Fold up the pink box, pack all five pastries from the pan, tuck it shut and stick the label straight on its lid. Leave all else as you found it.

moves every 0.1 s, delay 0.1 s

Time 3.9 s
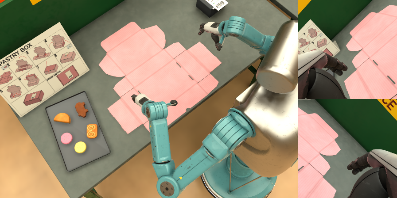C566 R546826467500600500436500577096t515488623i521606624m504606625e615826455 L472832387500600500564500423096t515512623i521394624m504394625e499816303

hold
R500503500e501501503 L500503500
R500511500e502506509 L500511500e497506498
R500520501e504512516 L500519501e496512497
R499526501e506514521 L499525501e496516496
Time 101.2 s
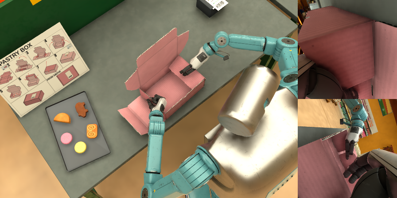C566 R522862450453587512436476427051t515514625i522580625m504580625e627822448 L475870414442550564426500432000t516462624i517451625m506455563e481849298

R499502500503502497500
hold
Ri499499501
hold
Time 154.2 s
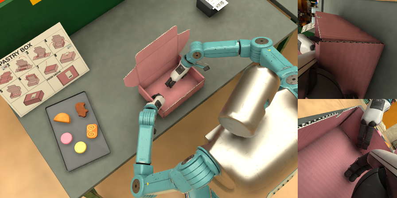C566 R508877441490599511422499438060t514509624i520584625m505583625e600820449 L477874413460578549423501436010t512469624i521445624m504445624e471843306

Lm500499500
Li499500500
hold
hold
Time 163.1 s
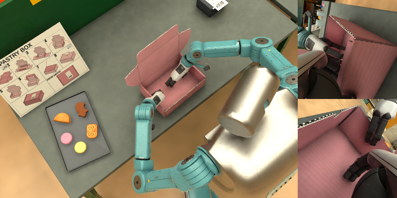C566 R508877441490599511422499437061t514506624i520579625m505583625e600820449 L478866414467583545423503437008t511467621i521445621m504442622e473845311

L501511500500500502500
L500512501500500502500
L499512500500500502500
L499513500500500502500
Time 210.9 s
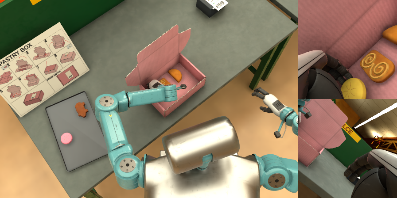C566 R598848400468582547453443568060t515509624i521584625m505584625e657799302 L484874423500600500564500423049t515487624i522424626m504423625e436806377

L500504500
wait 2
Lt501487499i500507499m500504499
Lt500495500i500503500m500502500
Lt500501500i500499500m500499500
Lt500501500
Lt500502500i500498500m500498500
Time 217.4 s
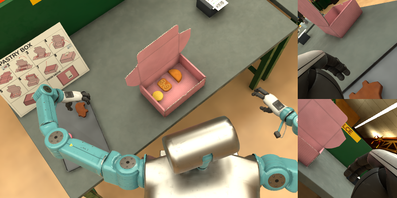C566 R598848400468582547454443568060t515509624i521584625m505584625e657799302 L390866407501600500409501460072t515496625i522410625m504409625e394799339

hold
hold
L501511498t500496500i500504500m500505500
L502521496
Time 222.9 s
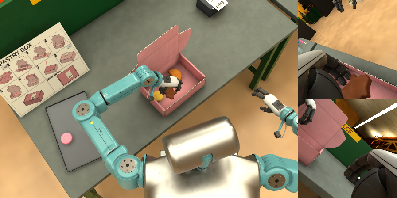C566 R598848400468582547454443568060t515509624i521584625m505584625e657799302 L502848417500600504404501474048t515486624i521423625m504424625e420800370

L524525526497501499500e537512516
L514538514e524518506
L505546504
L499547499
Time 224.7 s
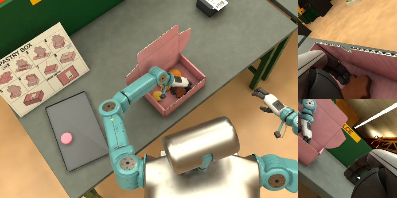C566 R598848400467582547454443568060t515509624i521584625m505584625e657799302 L512877427500600500403500475056t515490624i521419626m504419625e439814374

Lt500502500
Li500499500
Lt500499500m500499500
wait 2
L500499500
L500496500
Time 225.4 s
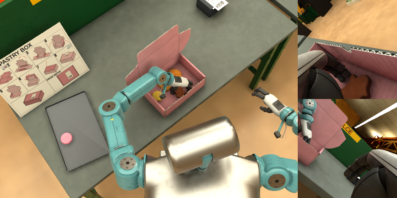C566 R598848400467582547454443568060t515509624i521584625m505584625e657799302 L512877427500600500403500475062t515492624i521415626m504415625e439814374

L499483500
L499470499
L499463499e491479505
L499463499
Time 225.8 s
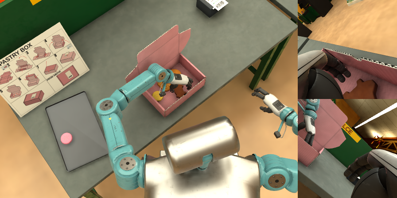C566 R598848400467582547454443568060t515509624i521584625m505584625e657799302 L512866427500600500403501475062t515492624i521415626m504415625e436809376

L499463499
L499465499
L499478499
L499492500
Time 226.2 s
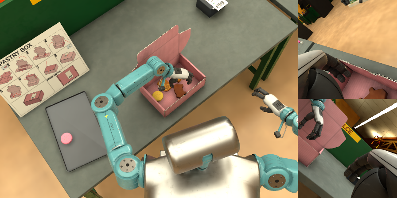C566 R598848399467582547454443568060t515509624i521584625m505584625e657799302 L512853427500600500403500475062t515492624i521415626m504415625e434803377

hold
hold
hold
L480496491500495500500t500505500i500494500m500494500
L459493483500489500500t500510500i500490500m500490500
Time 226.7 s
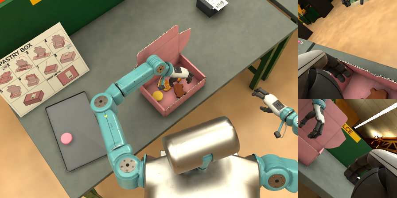C566 R598848400467582547454443568060t515509624i521584625m505584625e657799302 L511852427500600500403500475062t515492624i521415626m504415625e431802375

L448491478500487500500i500491500m500491500
L449492478500487500500e453490467
L450492479500487500500e456488464
L450492479500487500500e460488461
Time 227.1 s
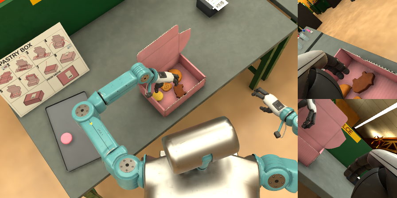C566 R598848399467582547454443568060t515509624i521584625m505584625e657799302 L492849419500600501409501459081t515501624i521405626m504405625e414800365

L449492478500487500500
L449492478500487500500
L449494478499487500500
L450497478499488500500
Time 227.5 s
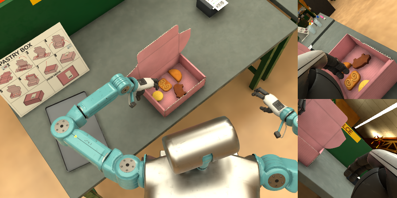C566 R598848400467582547454443568060t515509624i521584625m505584625e657799302 L471845411501600502418502442082t515502624i521405626m504405625e398795348

L451500478499490500500
L451502478500490500500
L452504479500491500500
L452507479499492501500
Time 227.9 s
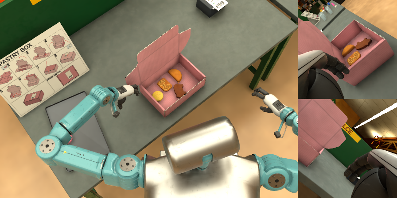C566 R598848400467582547454443568060t515509624i521584625m505584625e657799302 L450845402501600502429502429082t515502624i521405626m504405625e389790328

L452508478499492501500
L452508478499492500500
L452508478499492500500
L452507479500492500500e502490468
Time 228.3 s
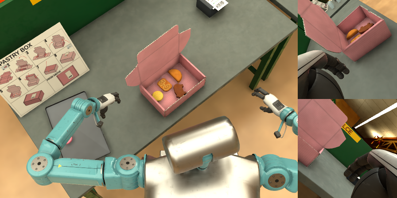C566 R598848400467582547454443568060t515509624i521584625m505584625e657799302 L429848393500600501438501422082t515502624i521405626m504405625e386784310

L452508478500492500500
L452508478499492500500
L452508478499492500500
L452507478499492500500
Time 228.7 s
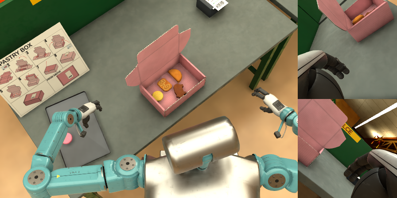C566 R598848399467582547454443568060t515509624i521584625m505584625e657799302 L408851384500600501448501415082t515502624i521405626m504405625e387780298

L452507478500492501500
L452508478500492501500
L452510479499492500500
L455514480499492500500
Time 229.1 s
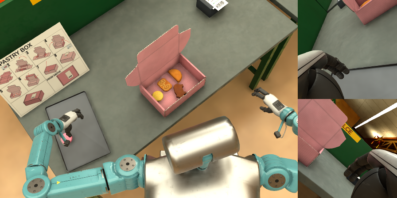C566 R598848400467582547454443568060t515509624i521584625m505584625e657799302 L388854375500600501458501409082t515502624i521405626m504405625e389779290

L469523486
L484530493500497501500
L494521498
hold
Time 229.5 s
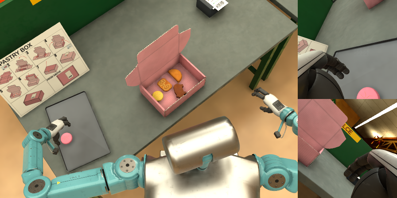C566 R598848400467582547454443568060t515509624i521584625m505584625e657799302 L374865370500600500466500406082t515502624i521405626m504405625e388782292

hold
L501500500
hold
hold
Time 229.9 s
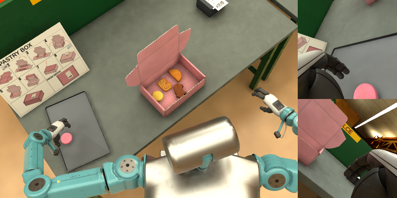C566 R598848400467582547454443568060t515509624i521584625m505584625e657799302 L374865369500600500466500406082t515502624i521405626m504405625e388782292

hold
L501500500
hold
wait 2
L501511499t500495500i500504500m500505500
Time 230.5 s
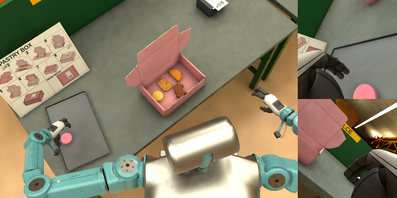C566 R598848400467582547454443568060t515509624i521584625m505584625e657799302 L374865369500600500466500406082t515502624i521405626m504405625e388782292

L503522498
L502525499t500495500i500504500m500505500
L501521500t500496500i500504500m500503500
L500514500t500496500i500502500
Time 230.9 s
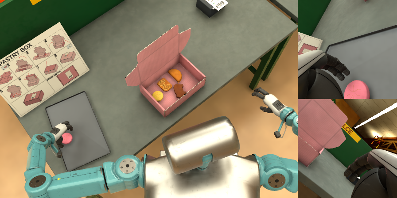C566 R598848400467582547454443568060t515509624i521584625m505584625e657799302 L375873369500600500466500406072t515497624i521409626m504410625e388784294

L500508500t500498500
Lt500497500i500501500m500501500
Lt500501500
Lt500501500
L500501500
hold
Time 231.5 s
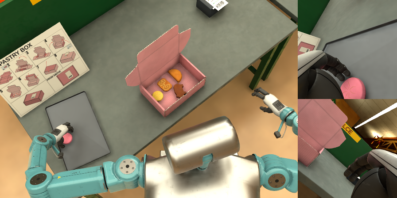C566 R598848400467582547454443568060t515509624i521584625m505584625e657799302 L375876369500600500466500406068t515495624i521412626m504411625e388786296

Lt500495500i500504500m500505500
hold
Lt500495500i500504500m500505500
Lt500496500i500504500m500505500
Lt500496500i500504500m500505500
Lt500496500i500505500m500505500
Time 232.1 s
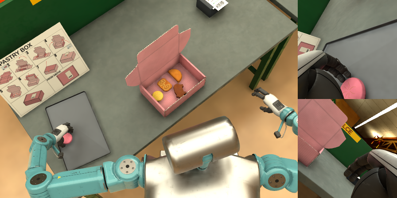C566 R598848400467582547454443568060t515509624i521584625m505584625e657799302 L375876369500600500466500406058t515489624i521416626m504416625e388786296

Lt500496500i500505500m500505500
Lt500501500i500505500m500505500
Lt500499500i500501500m500500501
Lt500493500i500503500m500501500
Lt501486499i500506499m500501499
Lt501485498i500508499m500503499
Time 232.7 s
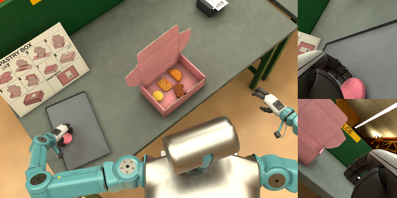C566 R598848400467582547454443568060t515509624i521584625m505584625e657799302 L375876369500600500466500406050t515486625i521421626m504420625e388786296

Lt500486498i500509499m500506499
Li500510499
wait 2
L500491500
L501478500
L503464501499500500500
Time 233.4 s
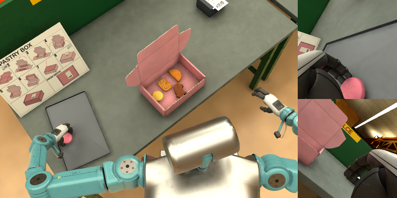C566 R598848400468582547454443568060t515509624i521584625m505584625e657799302 L375875369500600500466500406049t515485624i522422626m504420625e388785295

L509457503497500500500
L525464510491500499500e501485499
L541477517485500499500
L549487521482500500500t501486498i499509499m501507499
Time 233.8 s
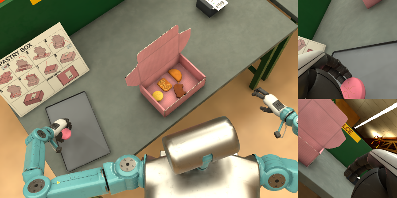C566 R598848399467582547454443568060t515509624i521584625m505584625e657799302 L382859371500600491466492406048t515485624i522423626m504421625e388778293

L552491521481500500500
L552492521482500499500
L552492521482499499500
L552492520482499500500
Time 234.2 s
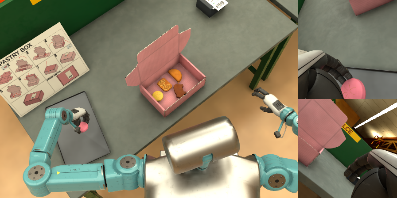C566 R598848400468582547454443568060t515509624i521584625m505584625e657799302 L404854378500594465465467412047t515485624i521423626m504421625e386782309

L552492520483500500500
L553492518487500499500t502485498
L553492516491500499500
L553491512496500500500e510512535
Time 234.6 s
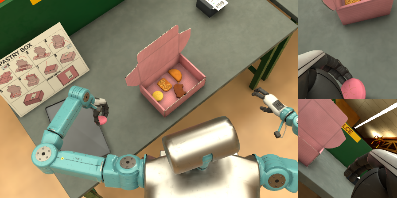C566 R598848400468582547454443568060t515509624i521584625m505584625e657799302 L426851385500584446466449421047t515485624i521423626m504421625e390792329

L554491510500500500500e511507532
L554491509505500500500e510506526
L554491508508500500500e511505525
L554492511511500499500
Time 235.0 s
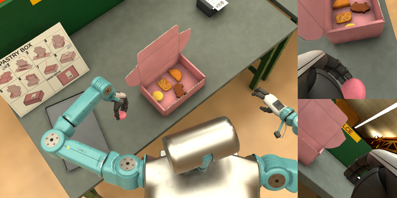C566 R598848400468582547454443568060t515509624i521584625m505584625e657799302 L449847389499585448466450420047t516485624i521423626m504421625e395795341

L552495515513500499500
L549498519514500500500
L547500523515500500500
L545502527516500499500
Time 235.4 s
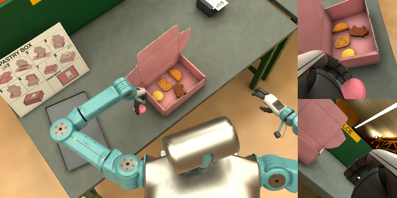C566 R598848400468582547454443568060t515509624i521584625m505584625e657799302 L468845395499592462466464413047t516485624i521423626m504421625e400798350

L542504529516500499500
L541505530516500500500e527510527
L540507530517500500500e529510525
L534517526515500500500
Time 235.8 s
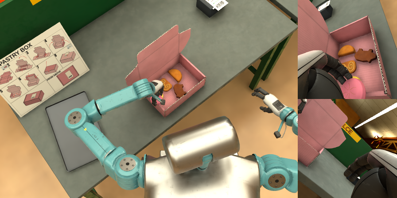C566 R598848400468582547454443568060t515509624i521584625m505584625e657799302 L487847407500599483465484407047t516485624i521423626m504421625e412802362

L526529519511500500500
L514540510506500500500
L505547503
L500548499
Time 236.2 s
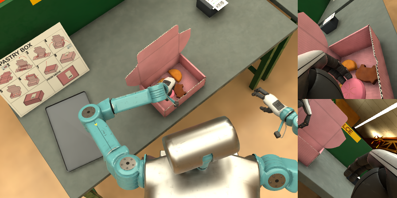C566 R598848400468582547454443568060t515509624i521584625m505584625e657799302 L499857416500600499466499406047t516485624i521423626m504422625e421810367

L499543499e504517493
L499531499
L499518500
L499508500
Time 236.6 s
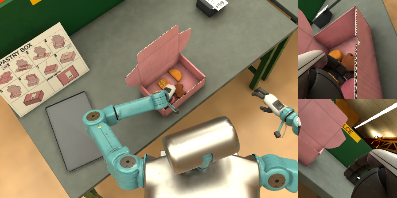C566 R598848400467582547454443568060t515509624i521584625m505584625e657799302 L499875415500600499465500406047t516485624i521423626m504422625e423818365

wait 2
Lt500493499i499504499m500503499
Lt500499500i500500501m500501500
Lt500501500i500499500m500499500
Lt500501500i500498500m500498500
Lt500502500i500498500m500497500
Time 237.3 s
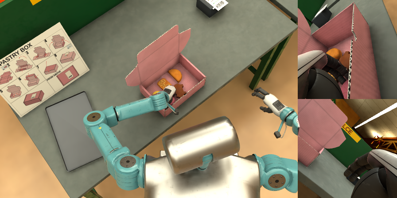C566 R598848400467582547454443568060t515509624i521584625m505584625e657799302 L499876416501600500465500406051t516487624i521422626m504420625e423818364

Lt500502500i500497500m500497500
Lt500506500i500493500m500495500
Lt500504500i500492499
hold
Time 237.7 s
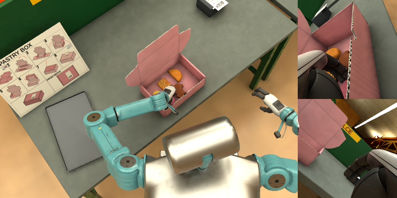C566 R598848400467582547454443568060t515509624i521584625m505584625e657799302 L499877415500600500465500406059t516490624i522417626m504416625e423819364

Lt499500500m500498500
Li500501500
Lm500498500
L500500500
L500499500i500501500
L500490500
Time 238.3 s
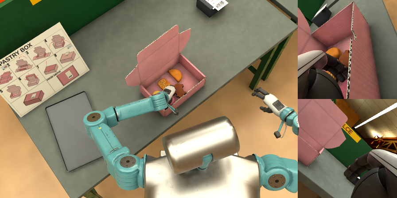C566 R598848400467582547454443568060t515509624i521584625m505584625e657799302 L499876415500600500465500406062t515491624i521414625m504414625e423819364

L500476500m500501500
L500466500
L500462500
L501462500m500501500e497481508
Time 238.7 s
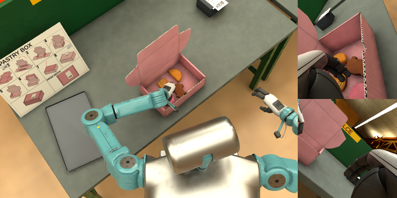C566 R598848400467582547454443568060t515509624i521584625m505584625e657799302 L499866415500600500466500406062t515491624i521415625m504414625e422815365

L500463500e498480508
L500471500
L500485500
hold
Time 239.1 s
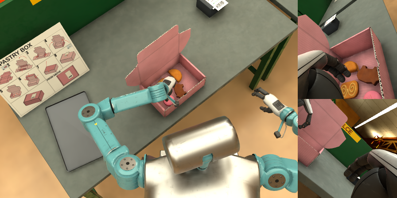C566 R598848400467582547454443568060t515509624i521584625m505584625e657799302 L499853415500600500466500406062t515491624i521415625m504415625e421808368

hold
hold
R500492509495502505500t500505500i500494500m500495500 L492478500502498495500t500495500i500507500m500506500
R499485517491504510500t500511500i500489500m500489500 L485458500503497491500t500489500i500512500m500511500
R499484517491504510500t500512500i500488500m500488500 L484457500503497490500t500488500i500513500m500512500
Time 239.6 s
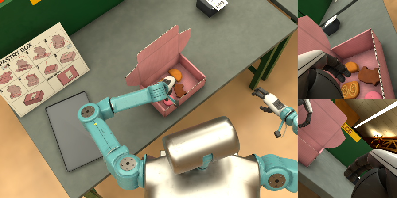C566 R598847401466582545456443570059t515510624i521583625m505583625e657798303 L498849415503600501466502406060t515491624i521416625m504416625e419807367

R499488514492504508500t500503500i500498500m500499500 L488467499502498492500t500499500i500501500m500501500
R499490512493503508500t501513498i500492499m500497499 L490471499502498493500t500495500i500503500m500501500
R500490511494503507500t500502500i500498500m500498500 L490473500502498494500t500498500i500502500m500503500
R501490510495503506500t500503500i500497500m500498500e500499506 L491476500502498495500t500496500e488488491
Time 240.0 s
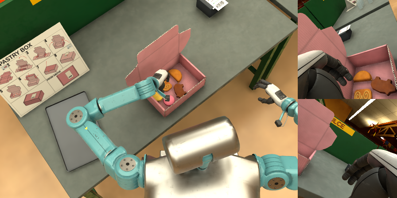C566 R597842407457582537467447578039t515520624i521574625m505575625e658791311 L493833415515599505471509405043t515483625i521425625m504424625e411801362

R500493509495502505500t500511497i500491498m500494499e499504504 L492478500502499495500t500497500m500501500e494491494
R499492510496502506500t500499500i500501500m500499500 L492478500502499495500t501492498i500505499m500502499e491490491
R499493510495503506500 L492481499501499495500t500499500i499500500m500501500
R499490511494503506500 L490474500502498494500i500499500
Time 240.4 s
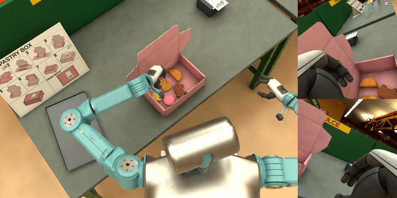C566 R597838410451581533474450583023t516529623i521566624m505570624e658792313 L489823416523597508474514405034t515477624i521429625m504428625e407797359

R499486515491504509500 L486462500503497491500i500498501
R500483520489505512500 L482452500503497489500
R500482521488506513500 L481449500503497488500
R499482521488506513500 L479450502503496487500
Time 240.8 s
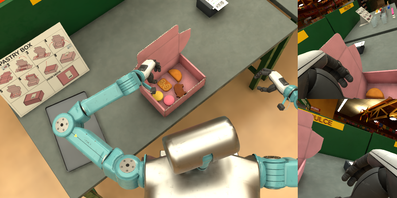C566 R597833417443577527485458589034t515523624i521571625m505571625e657795317 L484808416534593512479520404034t515478625i521429625m504429625e401793353

R499481521488505513500 L475455507501495484500
R499482521488505513500 L471463512499495482500
R499482521488506513500 L470475518496495482500
R499482521489506513500 L470486522494495482500
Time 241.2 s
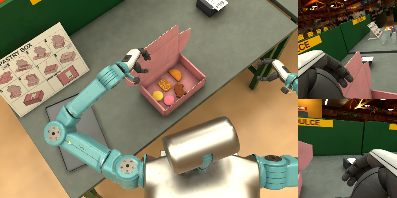C566 R596824426429568518500475597034t515523624i521571625m505571625e654802327 L473787420555582516492524403034t515478625i521429626m504429625e396789345

R500483521489506513500 L471494524493495482500e497501494
R499483521489505512500 L471499525493495483500
R499482520488505512500 L471502526492494483500
R499485517490505511500 L471504526492494483500
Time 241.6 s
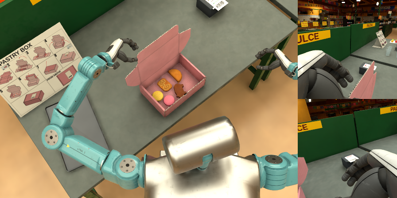C566 R595816435418556514511492599034t515523624i521571625m505571625e650804336 L462784430573567512504514401034t515478625i521429626m504429625e395790344

R499492510495503506500 L472505526492495483500
L477504522493496486500
L487502512496497492500
hold
